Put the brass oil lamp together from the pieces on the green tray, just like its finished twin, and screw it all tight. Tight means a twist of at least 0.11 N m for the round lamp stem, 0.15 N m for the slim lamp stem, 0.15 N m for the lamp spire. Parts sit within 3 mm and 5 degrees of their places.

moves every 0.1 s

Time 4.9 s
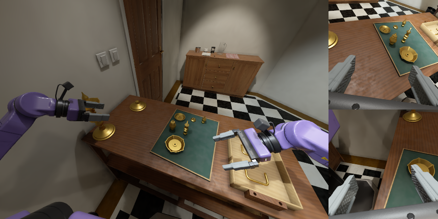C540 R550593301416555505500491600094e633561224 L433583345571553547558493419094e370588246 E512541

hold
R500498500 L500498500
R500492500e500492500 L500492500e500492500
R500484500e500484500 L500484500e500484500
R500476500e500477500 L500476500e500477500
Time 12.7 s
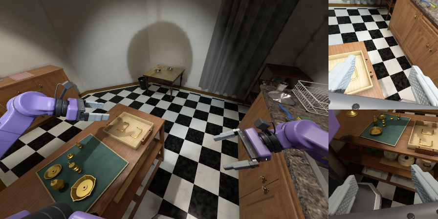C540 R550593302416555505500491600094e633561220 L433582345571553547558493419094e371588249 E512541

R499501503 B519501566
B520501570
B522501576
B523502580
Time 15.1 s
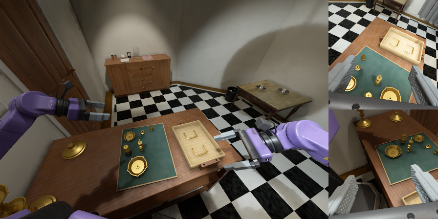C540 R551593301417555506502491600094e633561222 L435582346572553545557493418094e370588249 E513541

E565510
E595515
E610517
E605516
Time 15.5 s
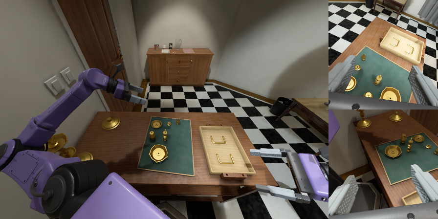C544 R574592278425555537539491592094e621560174 L483581363584553515522493403094e387586297 E535544

E580512
hold
hold
hold
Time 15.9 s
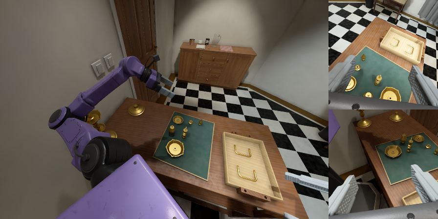C545 R582591262434555552557491582094e606559150 L511580364585553497501493400094e403586320 E547546

hold
hold
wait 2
L500506500498499502500
L501513500496497505500
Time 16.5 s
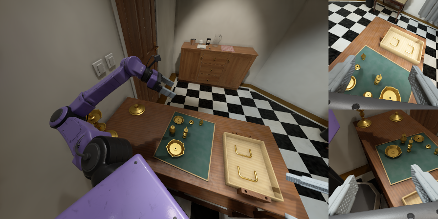C545 R582591261435555552558491581094e605559149 L512581364584554497501492400094e404586320 E548546

L502527500492494511500
L503540500488490516500
L503555500485486521500
L503564500483482525500
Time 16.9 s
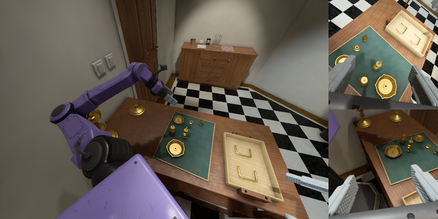C545 R582591261435555552558491581094e605559149 L513594364574567497514480403094e405583323 E548546

L503569501483479527500
L503570501485477528500
L502569501487476528500
L502568500489475528500
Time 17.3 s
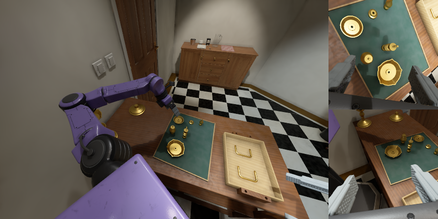C545 R582591261435555552558491581094e605559149 L514623364543590498553473420094e412577331 E548546

L502566500492474528500
L501563500494474527500
L501555501496476524500
L500545500498479520500
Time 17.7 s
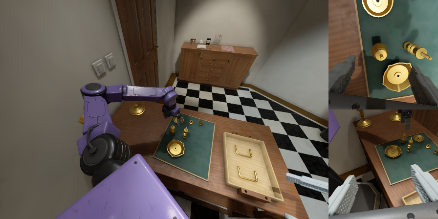C545 R582591261435555552558491581094e605559149 L515644364515599499579487441094e427573343 E548546

L500530500500485515500
L499518500501490510500
hold
hold
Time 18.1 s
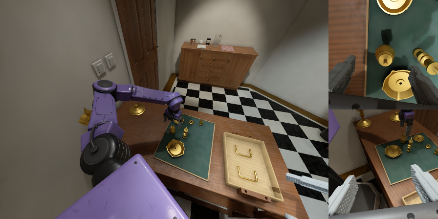C545 R582591261435555552558491581094e605559149 L514652365500600500589500454094e436572348 E548546

L500500499
L500500499500500500500
hold
L500501500500500500480
L501504499
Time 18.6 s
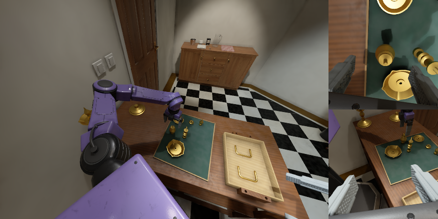C545 R582591261435555552558491581094e605559149 L515652364500600500589500454085e436572348 E548546

L501510499e502505502
L502520498499500500500e506507503
L503529498e509509502
L502536499
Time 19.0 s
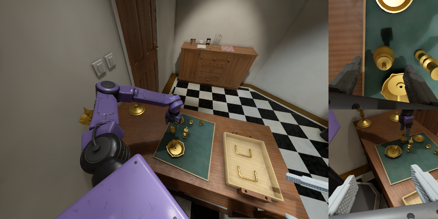C545 R582591261435555552558491581094e605559149 L515659364500600500589500454074e439574349 E548546

L501537499
L500532500
L500525499
L500516500
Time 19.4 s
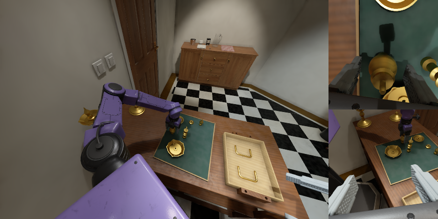C545 R582591261435555552558491581094e605559149 L515671363500600499589500454074e443577350 E548546

L500509500
hold
hold
L500500500
hold
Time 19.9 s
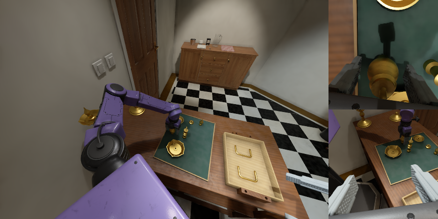C545 R582591261435555552558491581094e605559149 L516674364500600500589500454074e443578350 E548546

hold
L500500500500500500460
L500500500500500500460
L500500500500500500460
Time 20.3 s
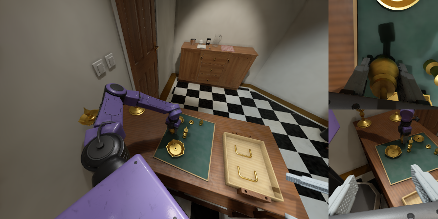C545 R582591261435555552558491581094e605559149 L516674364500600500589500454047e443578350 E548546

L500500500500500500490
L500500500500500500490
L500500500500500500490
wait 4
L500497500
L500494500
L500488500
L500482500
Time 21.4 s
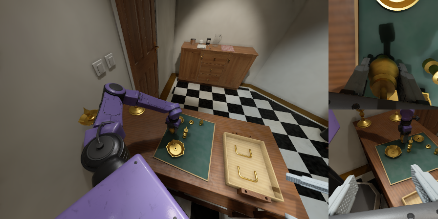C546 R582591261435555552558492581094e605559149 L515671363500600499589500454047e443577350 E548546

L500477500500499500500
L498472501500497500500
L493471505500489500500
L486471512500479500500
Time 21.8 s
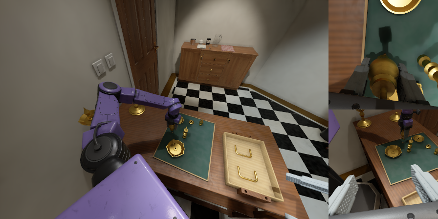C546 R582591261435555552558491581094e605559149 L514662365500600500592500461047e439575349 E548546

L474475522500466500500
L464477531500455500500
L455482539500446501500
L450484544500442501500
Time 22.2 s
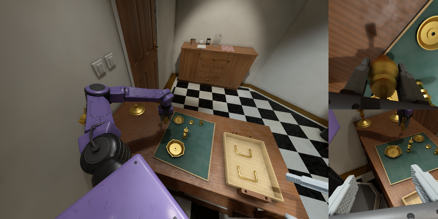C546 R582591261435555552558491581094e605559149 L501654377500600500598500519047e429574344 E548546

L446488546500441501500
L445491547500440500500
L445493547500440500500
L445494548501440501500
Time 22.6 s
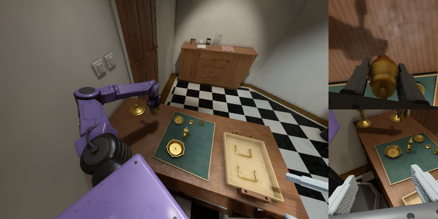C546 R582591261435555552558491581094e605559149 L481651394501600499558500582047e421575339 E548546

L445496548500440501500
L445498548500440501500
L445499548501441501500
L446499547501441501500
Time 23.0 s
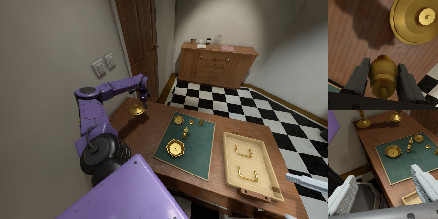C546 R582591261435555552558491581094e605559149 L463651409500600499495501600047e421575339 E548546

L448500544501440501500
L452500541501441501500
L459501535501446501500
L467501529501454501500
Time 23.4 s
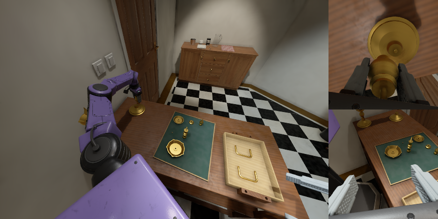C546 R582591261435555552558491581094e605559149 L443652425501600499423501564047e430575345 E548546

L478500520501466501500
L486499513501478501500
L494499506501489501500
hold
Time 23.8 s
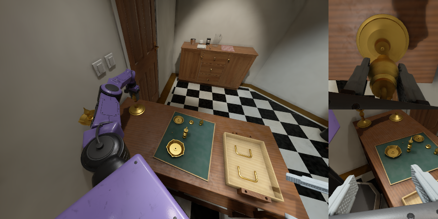C546 R582591261435555552558491581094e605559149 L438652430500600500409500542047e439577348 E548546

L500498500500499500500
hold
hold
hold
L499503496
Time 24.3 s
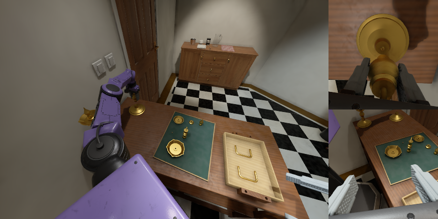C546 R582591261435555552558491581094e605559149 L438652430500600500409500541047e439578348 E548546

L499507492
L498510489
L499509490
L500508493
